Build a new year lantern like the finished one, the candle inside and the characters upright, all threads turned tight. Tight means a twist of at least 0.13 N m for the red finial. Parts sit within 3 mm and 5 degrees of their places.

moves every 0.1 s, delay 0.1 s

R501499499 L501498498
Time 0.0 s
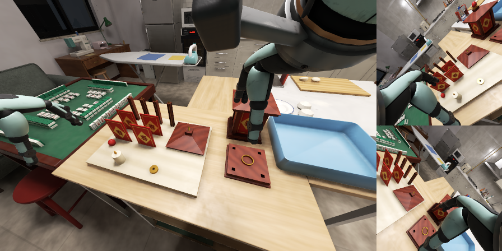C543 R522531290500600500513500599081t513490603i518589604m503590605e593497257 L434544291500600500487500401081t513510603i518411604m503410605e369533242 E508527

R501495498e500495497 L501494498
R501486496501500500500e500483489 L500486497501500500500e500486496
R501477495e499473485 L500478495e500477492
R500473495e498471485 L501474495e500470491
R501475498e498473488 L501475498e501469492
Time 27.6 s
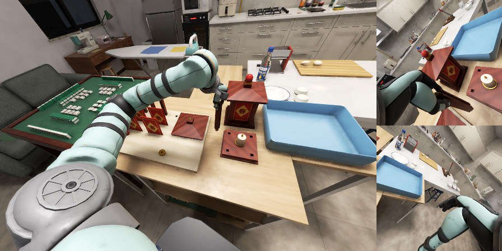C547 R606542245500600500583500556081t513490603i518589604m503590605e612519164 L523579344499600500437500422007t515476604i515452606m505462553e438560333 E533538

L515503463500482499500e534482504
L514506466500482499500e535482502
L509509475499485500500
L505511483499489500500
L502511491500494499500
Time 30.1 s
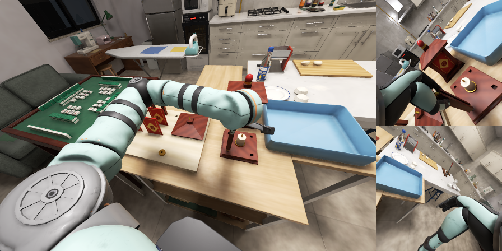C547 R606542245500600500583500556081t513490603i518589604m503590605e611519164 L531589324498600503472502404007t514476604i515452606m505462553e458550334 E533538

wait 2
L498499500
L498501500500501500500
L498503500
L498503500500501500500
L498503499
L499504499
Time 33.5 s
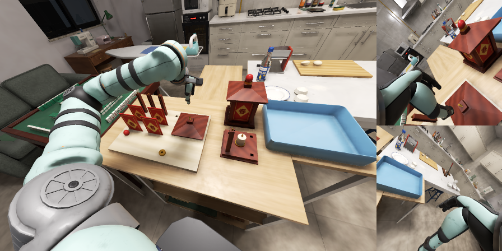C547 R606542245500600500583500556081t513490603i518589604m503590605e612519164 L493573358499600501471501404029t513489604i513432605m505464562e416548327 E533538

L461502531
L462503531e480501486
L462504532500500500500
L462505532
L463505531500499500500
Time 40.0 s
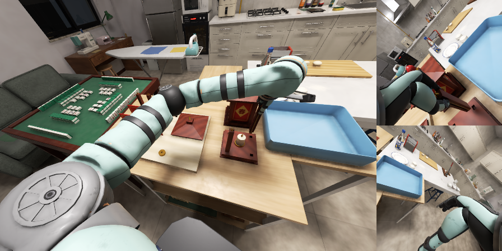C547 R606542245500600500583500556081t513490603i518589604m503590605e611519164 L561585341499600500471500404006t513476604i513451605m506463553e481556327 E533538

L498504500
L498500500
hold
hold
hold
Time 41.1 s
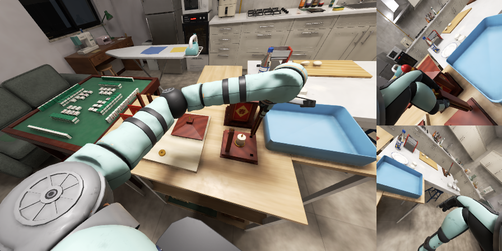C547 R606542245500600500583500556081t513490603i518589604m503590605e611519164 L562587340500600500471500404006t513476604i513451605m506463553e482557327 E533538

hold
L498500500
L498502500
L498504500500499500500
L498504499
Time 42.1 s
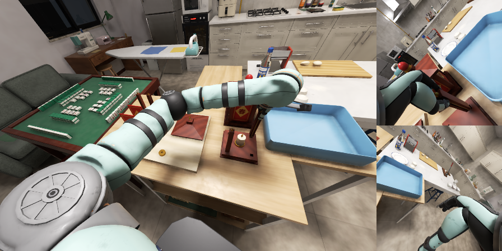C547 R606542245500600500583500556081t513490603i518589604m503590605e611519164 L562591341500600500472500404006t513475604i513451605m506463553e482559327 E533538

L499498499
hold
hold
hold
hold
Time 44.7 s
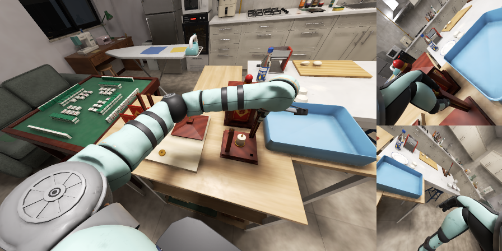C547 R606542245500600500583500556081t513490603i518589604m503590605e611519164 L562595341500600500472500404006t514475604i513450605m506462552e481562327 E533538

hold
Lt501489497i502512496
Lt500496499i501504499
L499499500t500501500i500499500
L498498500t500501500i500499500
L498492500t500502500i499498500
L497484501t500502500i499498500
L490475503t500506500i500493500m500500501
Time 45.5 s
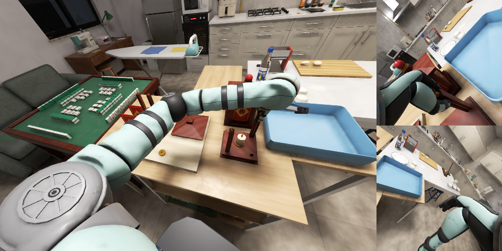C547 R606542245500600500583500556081t513490603i518589604m503590605e611519164 L562593341500600500472500404010t514477604i513448606m506462552e481561327 E533538

L481469507t500511500i500488499m500500502
L470470512t499512500i500486499m500501506
L460475516t499507500i500490500m500500505
L454481519m500500505
L452486521m500500505
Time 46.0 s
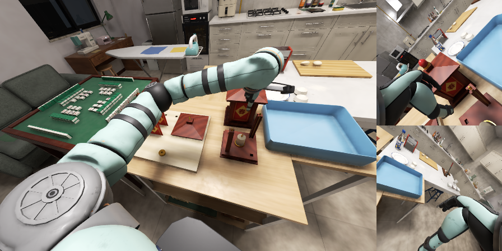C547 R606542245500600500583500556081t513490603i518589604m503590605e611519164 L547579348501600500472501404028t513489604i513434605m506463558e470554332 E533538

L451491521499501501500
L450493521
L450495521e456504499
L451496521
L451498520
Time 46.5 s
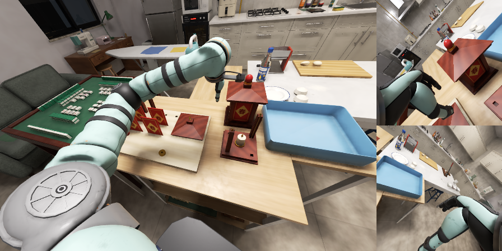C547 R606542245500600500583500556081t513490603i518589604m503590605e611519164 L521575360501600500471500404029t513489604i513433606m506463562e444553334 E533538

L451499520
L451500521
L451500521
L452500520
L452500520e468499484
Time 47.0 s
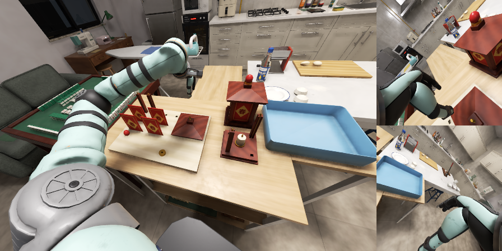C547 R606542245500600500583500556081t513490603i518589604m503590605e612519164 L494575372500600500471500404029t513489604i513433606m506463562e420552328 E533538

L451500520
L451501520
L452501521
L452502521
L452502520
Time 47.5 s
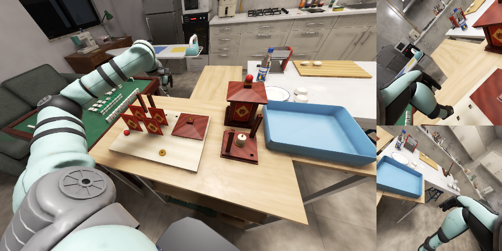C547 R607542245500600500583500556081t513490603i518589604m503590605e612519164 L467577384500600499471499404029t513489604i513433606m506463562e403549319 E533538

L452503520
L452504519
L455506518501501501500e492502492
L463508515e496508497
L472509511
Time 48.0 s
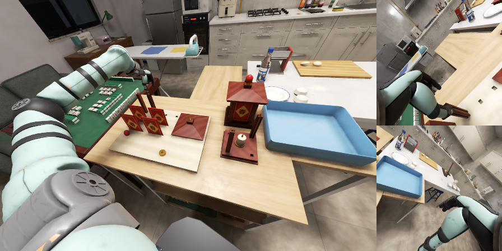C547 R607542245500600500583500556081t513490603i518589604m503590605e612519164 L442580395500600500470500405029t513489604i513433606m506463562e396546312 E533538

L485509505
L495507501
L499504498
hold
hold
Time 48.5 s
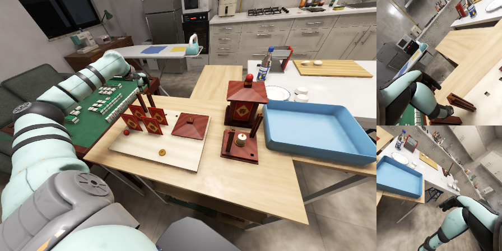C547 R606541245500600500583500556081t513490603i518589604m503590605e612519164 L436584398500600500470500405029t513489604i513433606m506463562e394548310 E533538

hold
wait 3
L502498498
hold
hold
hold
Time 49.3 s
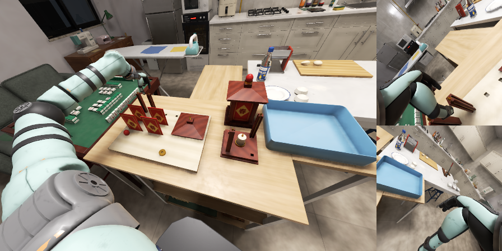C547 R606541245500600500583500556081t513490603i518589604m503590605e612519164 L436584397500600500470500405029t513489604i513433606m506463562e395548311 E533538

L501505498500499499500t500495500i500505500
L502513498
L501517498t500495500i500505500
L500518499t500496500i500506500
L500514499t500496500i500506500
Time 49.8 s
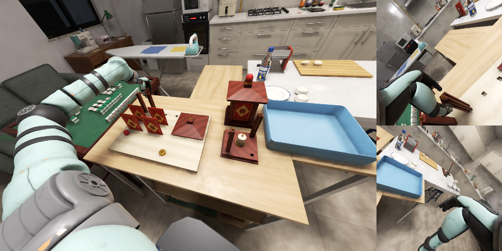C547 R606541245500600500583500556081t513490603i518589604m503590605e612519164 L437590397500600500471500404022t513484604i513438606m506463562e394551310 E533538

L500509498i500506500
L499504498t499496500i500506500
Lt499496500i500506500
Lt499496500i500506500
Lt500496500i501507500
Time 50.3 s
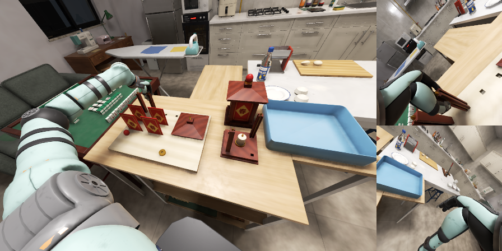C547 R606541245500600500583500556081t513490603i518589604m503590605e612519164 L437594397500600500471500404012t512479604i513446606m506463562e394553310 E533538

Lt500495500i501507500
Lt501498500
Lt501495499i501507498
Lt501489497i502512495m500500498
L500497499t501484495i502515493m500500497
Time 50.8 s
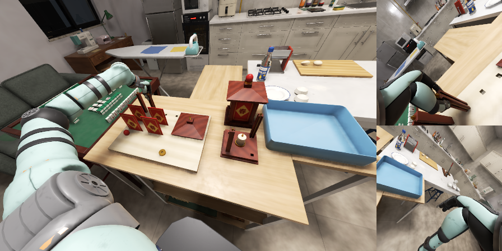C547 R606541245500600500583500556081t513490603i518589604m503590605e612519164 L437594397501600500471500404008t513478605i513451606m506463562e394553310 E533538

L500490499
L502481498t502483495i503515494m500500497
L509474497
L519470496m500500497
L534475493
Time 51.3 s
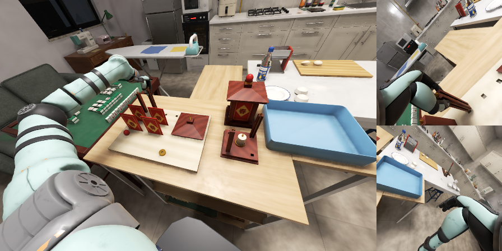C547 R606541245500600500583500556081t513490603i518589604m503590605e612519164 L440586397501600500471500404006t513476604i515452606m506463558e395550311 E533538

L546483492
L552490491m500500498
L553493491
L552496490
L552498488m500500498
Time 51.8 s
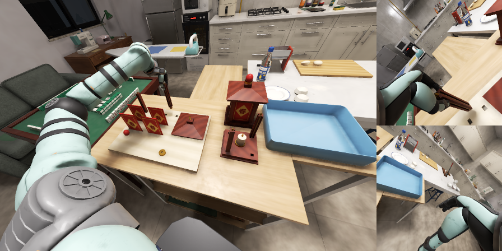C547 R606541245500600500583500556081t513490603i518589604m503590605e612519164 L466580393500600500471500404006t513476604i515451606m506463555e405552319 E533538

L551498485
L550497482
L549498479
L548498476
L546498473
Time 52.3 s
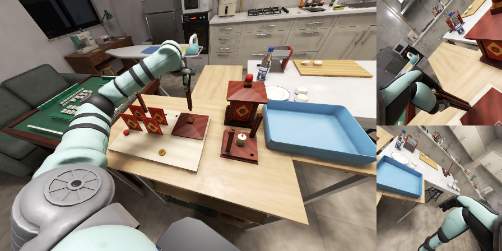C547 R606541245500600500583500556081t513490603i518589604m503590605e612519164 L494580383500600500471500404006t513476604i515451606m506463553e421556328 E533538

L544498471
L542498468
L540498465t503484495m500499499
L539499464e535503504
L538500463
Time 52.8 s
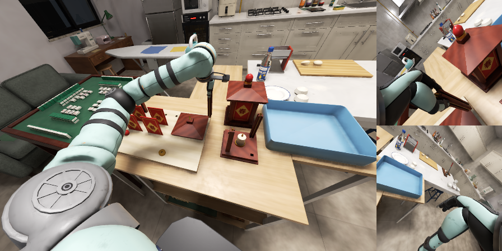C547 R606541245500600500583500556081t513490603i518589604m503590605e612519164 L518580366500600500471500404006t513476604i515451606m506462553e438557333 E533538

L537502463
L535505466
L528508473
L519512481
L509511489
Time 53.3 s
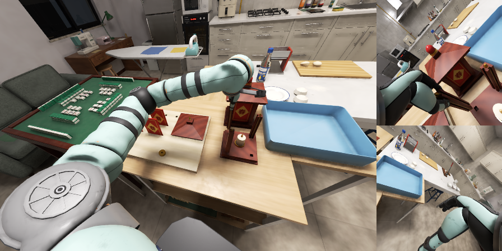C547 R606542245500600500583500556081t513490603i518589604m503590605e611519164 L537584349500600500471500404007t513476604i515451606m506462552e456558334 E533538

L501508496
L498504500t504484495
hold
hold
hold
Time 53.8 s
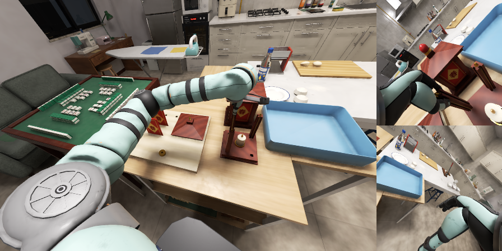C547 R606542245500600500583500556081t513490603i518589604m503590605e612519164 L539588348500600500471500404007t515476604i515451606m506462552e458560333 E533538

hold
hold
hold
L497499500
hold
hold
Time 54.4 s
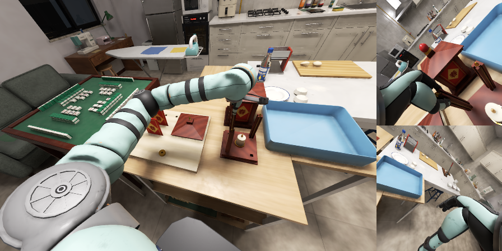C547 R606542245500600500583500556081t513490603i518589604m503590605e611519164 L538588348500600500471500404007t515476604i515451606m506462552e458560333 E533538

hold
L499500501501503502500
L499502502501505503500t501485495
L498502501501504503500
L498501500
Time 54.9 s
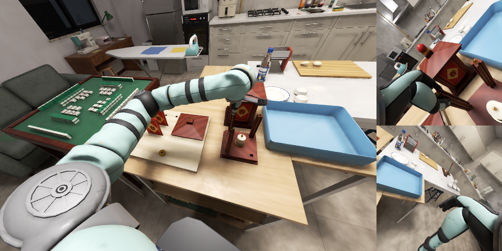C547 R606542245500600500583500556081t513490603i518589604m503590605e611519164 L538589349497600501467500406007t515476604i515451606m506462552e458561333 E533538

L499500500
hold
hold
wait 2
L499499499
L500501499
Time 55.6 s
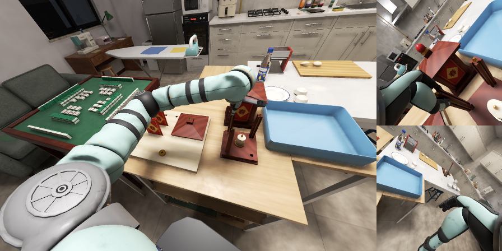C547 R606542245500600500583500556081t513490603i518589604m503590605e611519164 L538589349496600501466500406007t515476604i515451606m506462552e458561333 E533538

L501503499
L500503500
L499503500
L499504499
L498504499
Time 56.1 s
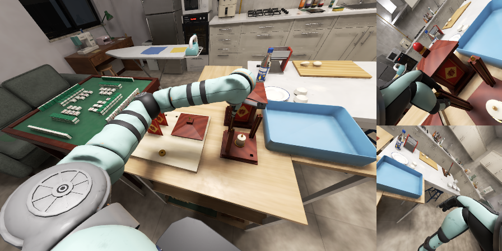C547 R606542245500600500583500556081t513490603i518589604m503590605e611519164 L538592349496600501466500406007t515476604i515451606m506462552e458562333 E533538

L498503499
L499503499
L499503499501500499500
L499502499
hold
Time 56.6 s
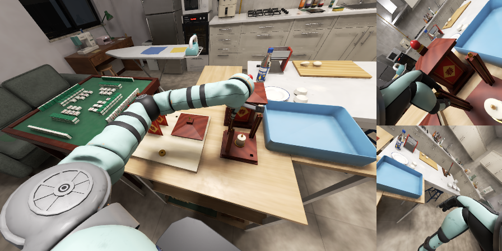C547 R606542245500600500583500556081t513490603i518589604m503590605e611519164 L538595349497600502466501406007t515476604i515451606m506462552e458564333 E533538

L498499499
Lt500485496i501517494
hold
Lt500492498i500509497
L499499499500499500500t501500500i501500500
Lt501500500i501499500
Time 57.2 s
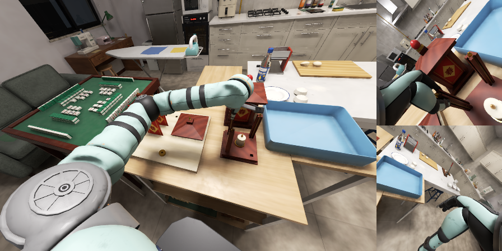C547 R606542245500600500583500556081t513490603i518589604m503590605e611519164 L538595349497600502466501406007t514476605i514452606m506462552e458564333 E533538

Lt501501500i501498500
L499495500t501502499i501498499
L499488500t501503499i501497499
L495480501t499509500i500488499m500501504
L489473504t498513501i499484500m500501505
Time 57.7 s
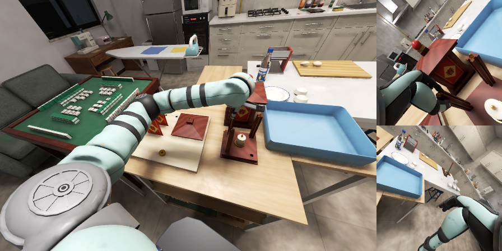C547 R606542245500600500583500556081t513490603i518589604m503590605e611519164 L538593348497600502467501406011t515479604i515448606m506462552e458563333 E533538

L479471508t498511501i498486500m500500506
L468472513t498505500m500500505
L459477517t499500500m500500505e465492501
L455483520499499500500e461497498
L454488520i499500500
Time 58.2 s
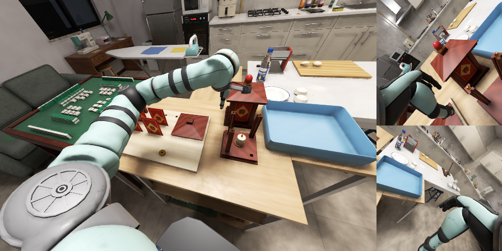C547 R606542245500600500583500556081t513490603i518589604m503590605e611519164 L525579354498600502467501406030t513490605i513432605m506463560e445555334 E533538

L454491520
L454494520500500500500m500500501
L453496520
L453497520500499500500
L454498520e466498484
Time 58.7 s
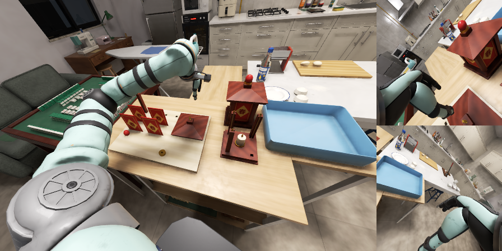C547 R606542245500600500583500556081t513490603i518589604m503590605e612519164 L500575366498600501467501406029t513489605i512432605m506463562e422553329 E533538

L454500520500499500500e468498483
L453501520500499500500e472495483
L453500520
L454499520500499500500
L454501520
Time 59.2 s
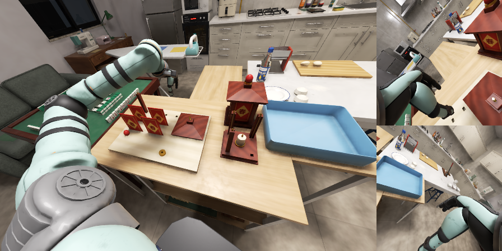C547 R607542245500600500583500556081t513490603i518589604m503590605e612519164 L474575378499600501468500405029t513489605i512432605m506463562e404550319 E533538

L454501520
L453501519500499500500
L454501519
L454502519e493503493
L454503519500499500500
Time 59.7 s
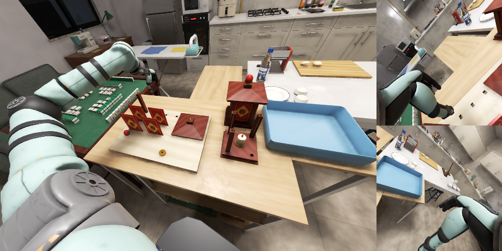C547 R607542245500600500583500556081t513490603i518589604m503590605e612519164 L449577390500600500469500405029t513489605i512432605m506463562e395544311 E533538

L455504519
L456506518
L462507516
L471509512
L482509507
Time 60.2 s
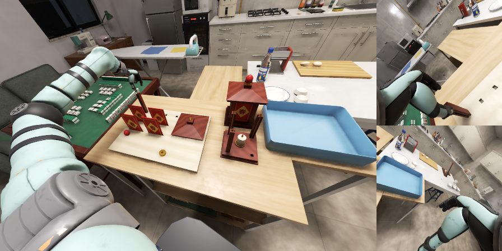C547 R607542245500600500583500556081t513490603i518589604m503590605e612519164 L424580401500600500470500405029t513489605i512432605m506463562e394549310 E533538

L493509502
L499505499
L500501498
hold
hold
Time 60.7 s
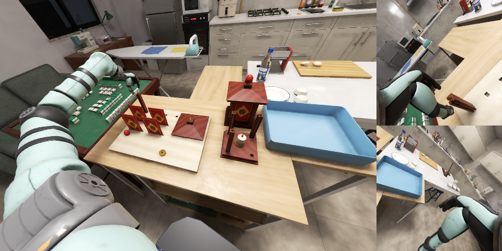C547 R607542245500600500583500556081t513490603i518589604m503590605e612519164 L419585403500600500470500405029t513489605i512432605m506463562e395552311 E533538

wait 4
L502498498
hold
hold
hold
L501505498500500499500t499495500i500505500
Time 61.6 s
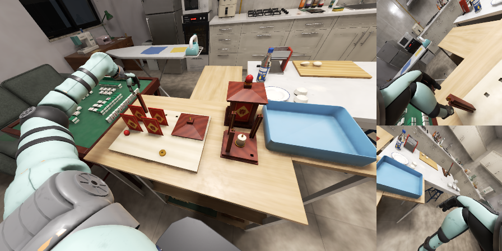C547 R607542245500600500583500556081t513490603i518589604m503590605e612519164 L420585403500600500470500405029t513489605i512432605m506463562e395552311 E533538

L502512498
L501517498t500495500i500505500
L500518498t500495500i500506500
L500514498t500495500i500506500
L501509498t500495500i500506500
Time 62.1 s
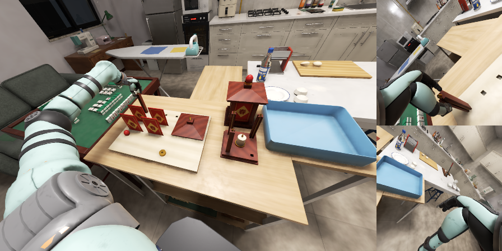C547 R607542245500600500583500556081t513490603i518589604m503590605e612519164 L420593403501600500470500405020t513483605i512439605m506463562e394555310 E533538

L500503499t500495500i500506500
L500499499t500494500i500506500
Lt500494500i500506500
Lt500494500i501506500
Lt500494500i501506500
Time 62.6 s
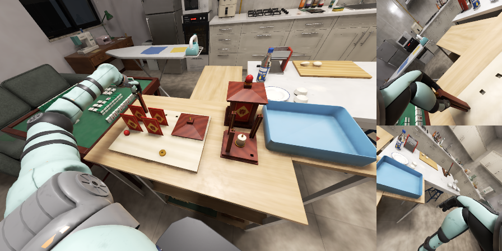C547 R607542245500600500583500556081t513490603i518589604m503590605e612519164 L421595403500600500470500405008t513476605i513447606m506463562e394557310 E533538

Lt501495498i501505498
Lt501489496i502510496m500500498
Lt502484494i503515494m500500497
L500497498
L500490498i502515494m500500497
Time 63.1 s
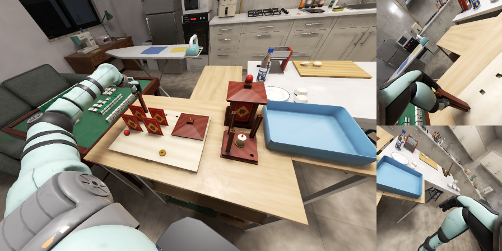C547 R607542245500600500583500556081t513490603i518589604m503590605e612519164 L421595403500600500470500405005t513474604i514449605m506463560e394557310 E533538

L501481498m500500497
L506472496500503500500
L514467493500507500500m500500497
L527468489500510500500
L540473485500513500500
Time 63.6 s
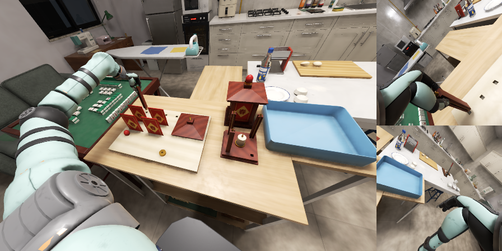C547 R607542245500600500583500556081t513490603i518589604m503590605e612519164 L425583401500600500464500407005t513474604i513449605m506463556e395552311 E533538

L546479482500514500500m500500498
L548485480500513499500
L549489480500513499500
L549491481500514500500m500499498
L549492481500514499500
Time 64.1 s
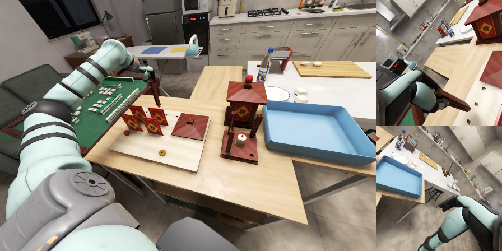C547 R607542245500600500583500556081t513490603i518589604m503590605e612519164 L451574391500600500441500419005t513474604i513449605m506463554e397549313 E533538

L550493480499514499500
L549493478500513500500
L548493477500513499500
L547494476500514499500
L547494474500514499500
